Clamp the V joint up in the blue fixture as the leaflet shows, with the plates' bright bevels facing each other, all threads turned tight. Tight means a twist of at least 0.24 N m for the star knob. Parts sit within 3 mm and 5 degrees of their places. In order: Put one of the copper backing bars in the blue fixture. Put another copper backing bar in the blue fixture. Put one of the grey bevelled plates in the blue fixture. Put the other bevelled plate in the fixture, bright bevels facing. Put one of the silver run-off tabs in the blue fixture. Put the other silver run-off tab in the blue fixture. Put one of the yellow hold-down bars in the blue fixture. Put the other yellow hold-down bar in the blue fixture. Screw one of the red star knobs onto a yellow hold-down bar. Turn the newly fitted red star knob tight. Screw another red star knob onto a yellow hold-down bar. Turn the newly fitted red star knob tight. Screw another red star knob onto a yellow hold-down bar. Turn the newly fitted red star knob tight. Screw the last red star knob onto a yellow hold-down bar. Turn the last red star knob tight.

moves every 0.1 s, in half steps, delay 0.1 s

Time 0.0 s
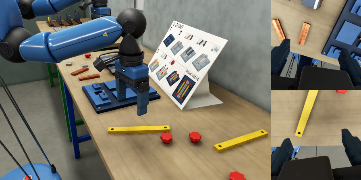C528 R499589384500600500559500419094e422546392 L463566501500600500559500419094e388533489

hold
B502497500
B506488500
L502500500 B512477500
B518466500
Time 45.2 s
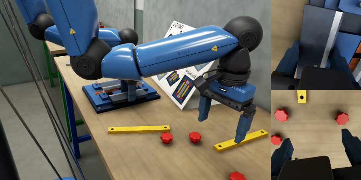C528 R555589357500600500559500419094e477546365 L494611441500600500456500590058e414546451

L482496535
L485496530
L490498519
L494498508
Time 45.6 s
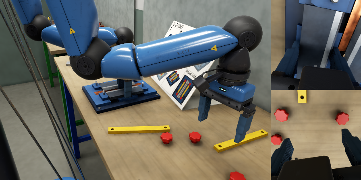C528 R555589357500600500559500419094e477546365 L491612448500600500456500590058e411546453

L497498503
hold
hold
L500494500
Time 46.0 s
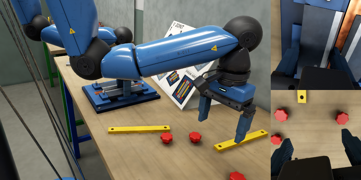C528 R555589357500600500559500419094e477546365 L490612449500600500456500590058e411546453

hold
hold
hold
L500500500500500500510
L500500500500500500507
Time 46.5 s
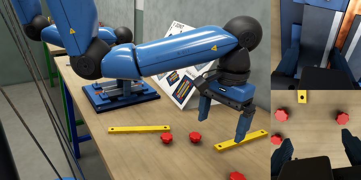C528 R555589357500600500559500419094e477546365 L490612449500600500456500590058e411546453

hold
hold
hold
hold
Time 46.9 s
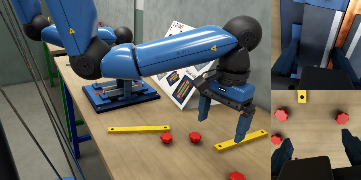C528 R555589357500600500559500419094e477546365 L490612449500600500456500590065e411546453

hold
L498496499507500503500
L498494499514500507500
L499490502519498510500
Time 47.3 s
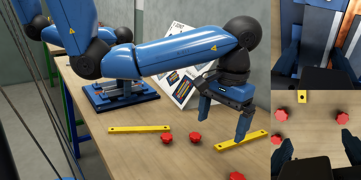C528 R555589357500600500559500419094e477546365 L490611448499600504456496590065e411546453

L497486507521500509500
L495490512514500507500
L491496514
L490498519
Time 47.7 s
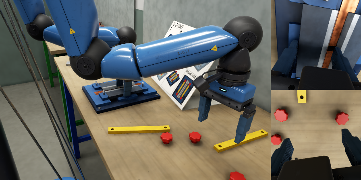C528 R555589357500600500559500419094e477546365 L489609450493599515456483588065e414546451

L490500519
L493500514
hold
L497500503
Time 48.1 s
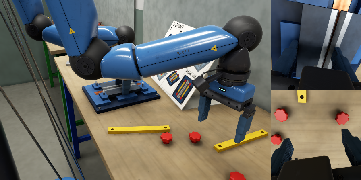C528 R555589357500600500559500419094e477546365 L488609453493599515456483588065e413546452

hold
hold
L498496500
L500488498
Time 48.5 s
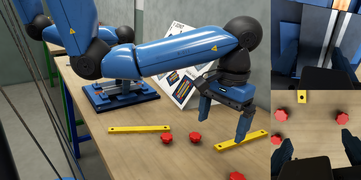C528 R555589357500600500559500419094e477546365 L488609453493599515456483588065e413546452

L500474498
L495464503500498500483
L480462519500492500500
L466466539500484498500
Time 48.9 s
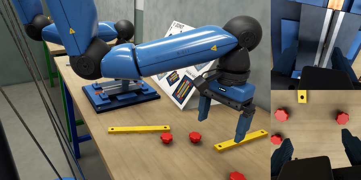C528 R555589357500600500559500419094e477546365 L486602454492599515453483587064e411546452

L448480560499476494500
L432492578499472494500
L424498586499468494500
L424500586501468494500
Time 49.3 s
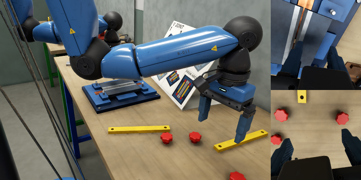C528 R555589357500600500559500419094e477546365 L472599470494599512435487575048e397548455

L424502586501468496500
L426504585499468496500
L426506585499468494500
L424506586499466496500
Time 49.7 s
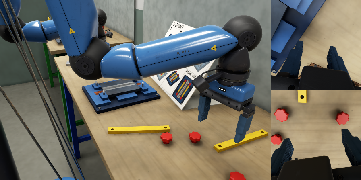C528 R555589357500600500559500419094e477546365 L456600490496600509418492557048e386548451

L422508588499466496500
L424508588499468496500
L424508588499468496500
L424510588499468496500
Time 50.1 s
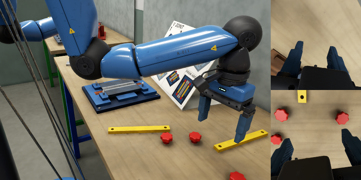C528 R555589357500600500559500419094e477546365 L441601507497600506407495538048e385548447

L424510588498468499500
L425508590498468499500
L425508590498468499500
L424508588498466499500
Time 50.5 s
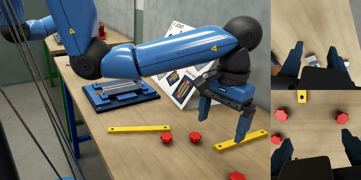C528 R555589357500600500559500419094e477546365 L422604528499600502401499510048e392548453

L426510585498468499500
L429514583498470500500
L444520567500476500500
L460524549500482500500
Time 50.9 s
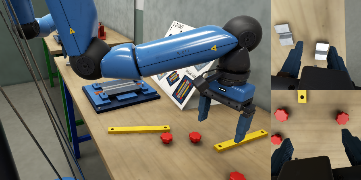C528 R555589357500600500559500419094e477546365 L408607545500600500401500488048e395547466

L478524528500490500500
L493518512
L499510502
hold
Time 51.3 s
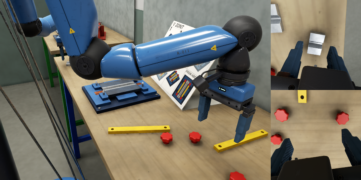C528 R555589357500600500559500419094e477546365 L405611549500600500401500483048e395547470

hold
hold
L500506500
L500514498
L500522498
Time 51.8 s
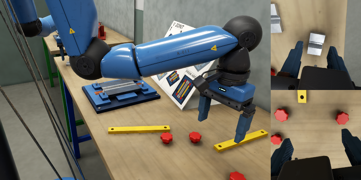C528 R555589357500600500559500419094e477546365 L405612549500600500401500484048e395547470

L500528498
L500524500
L500516500
hold
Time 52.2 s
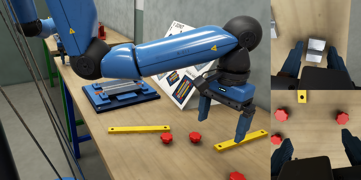C528 R555589357500600500559500419094e477546365 L405617549500600500401500484048e395547470

hold
L500500500500498500460
L500500500500498500460
L500500500500500500460
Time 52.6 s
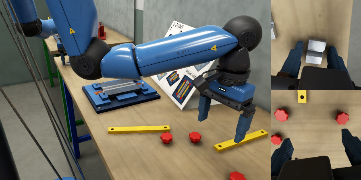C528 R555589357500600500559500419094e477546365 L405618549500600500401500483048e395547470

L500500500500500500460
L500500500500500500469
hold
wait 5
L500488500
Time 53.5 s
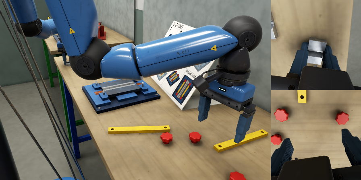C528 R555589357500600500559500419094e477546365 L405618549500600500401500483030e395547470

L500476500
L503458495
L508446482
L521452458498496500500
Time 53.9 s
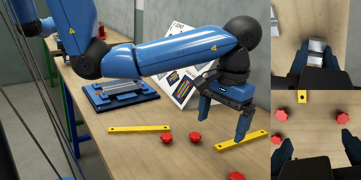C528 R555589357500600500559500419094e477546365 L405613549500600500401500483030e395547469

L534464436498494500500
L546476415500494500500
L553486401500492500500
L555490394500492498500
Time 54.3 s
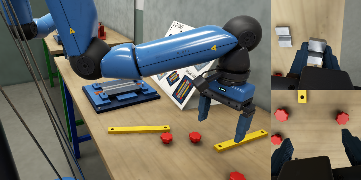C528 R555589357500600500559500419094e477546365 L413604532499600500402500479030e392548453

L555492394500492498500
L555492394500490498500
L558492396498490499500
L558492396498492499500
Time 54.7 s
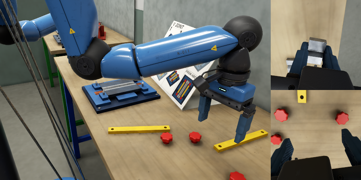C528 R555589357500600500559500419094e477546365 L425602508500600501404500472030e383546439

L557492394500492500500
L557492394500492498500
L557494394498490499500
L557494394498490499500
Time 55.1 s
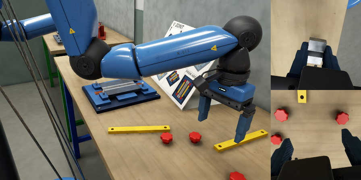C528 R555589357500600500559500419094e477546365 L438600485500600501406500466030e371545441

L559494393498492499500
L559496393498492499500
L558500396498492500500
L552510406498492500500
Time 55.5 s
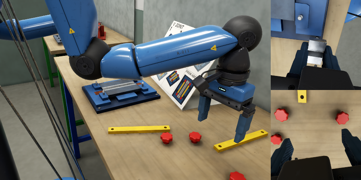C528 R555589357500600500559500419094e477546365 L448599464500600501408500460030e370545450

L545520420498492499500
L530532446
L518540471
L509536487
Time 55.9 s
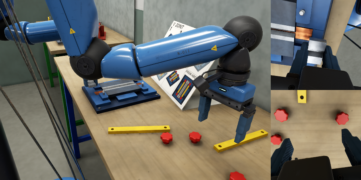C528 R555589357500600500559500419094e477546365 L457605446500600500410500456030e378547456

L503524497500498500500
L500512500
L500504500
hold
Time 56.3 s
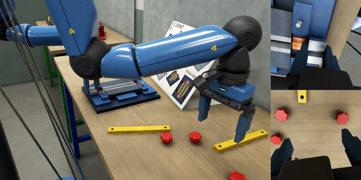C528 R555589357500600500559500419094e477546365 L458609446500600500411500455030e379547456

hold
L502502500
L506504501
L509504502
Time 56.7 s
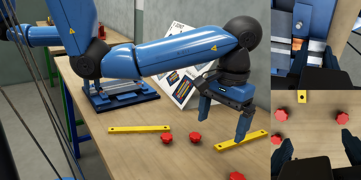C528 R555589357500600500559500419094e477546365 L459610445500600500411500455030e380547456

L512502505
L514502507
L512500505
L507502503
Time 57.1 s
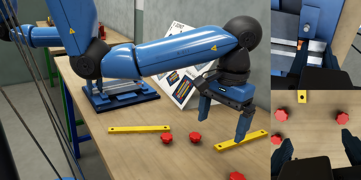C528 R555589357500600500559500419094e477546365 L461611447500600500411500455030e382548455

L502504501
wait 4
L500500500500500500510
L500500500500500500507
hold
hold
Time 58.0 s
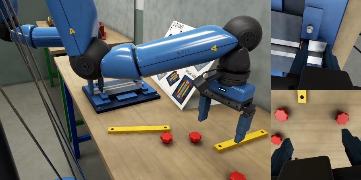C528 R555589357500600500559500419094e477546365 L462611447500600500411500455030e383548455

hold
L500500500
L500500500501500496500
L498498500504500489500
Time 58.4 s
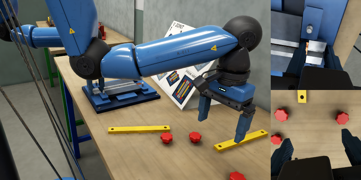C528 R555589357500600500559500419094e477546365 L462611447500600500411501455037e382548455

L498494500510500481500
L498490500514500474500
L500490500512500474500
L507492503510500481500
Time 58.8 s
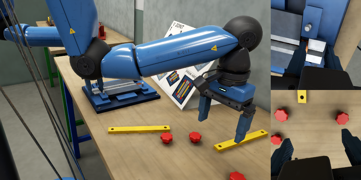C528 R555589357500600500559500419094e477546365 L462610447516598508412518456037e373546458

L512494505505500488500
L516498508
L516500508
L514500507
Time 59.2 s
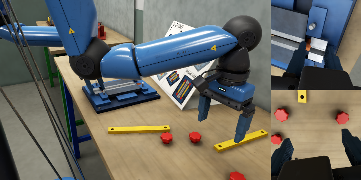C528 R555589357500600500559500419094e477546365 L464609448523597511414526456037e373546458

L509500504
hold
hold
hold
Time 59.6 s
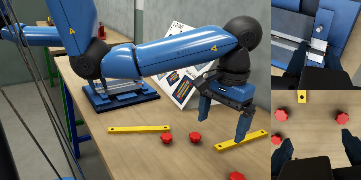C528 R555589357500600500559500419094e477546365 L466609449523597511414525456037e374546458

hold
L500496500
L498488500
L494474501
L491464506500500500511
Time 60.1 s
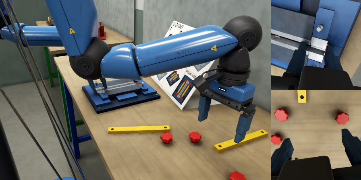C528 R555589357500600500559500419094e477546365 L466607449523597511414526456037e373546458

L485462524500500502500
L477468549499500504500
L469480575497502505500
L463492595497502507500
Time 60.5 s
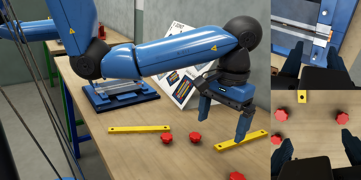C528 R555589357500600500559500419094e477546365 L462600457521597510413523457048e368545454

L459498604498502509500
L457502607498502509500
L457504607497502507500
L457508607497502507500
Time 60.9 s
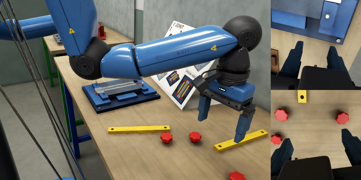C528 R555589357500600500559500419094e477546365 L454599477516598507411518457048e369545446

L458510609498502509500
L458510609500502508500
L456512609498502509500
L456512609498502511500
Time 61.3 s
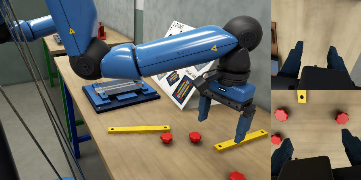C528 R555589357500600500559500419094e477546365 L443602503511599504410512459048e384547444

L458510611498502511500
L458510609498502509500
L459512606498502509500
L462514599498502509500
